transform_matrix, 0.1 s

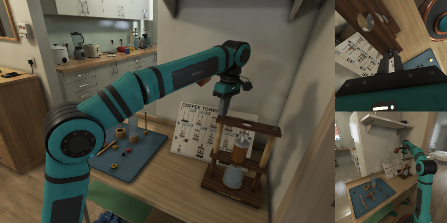R 429 -564 367, 0 0 -100, -64 77 0, 14. Base. Camera -217 -338 676, 90 -1 -44, 1 -100 4
matrix: -0.765 -0.644 -0.001 0.429 -0.644 0.765 0.000 -0.564 0.001 0.001 -1.000 0.367; gripper: 0.014
base: 0.000 0.000 0.000

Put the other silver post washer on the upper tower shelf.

matrix: -0.765 -0.644 -0.001 0.429 -0.644 0.765 -0.001 -0.564 0.001 0.000 -1.000 0.361; gripper: 0.007
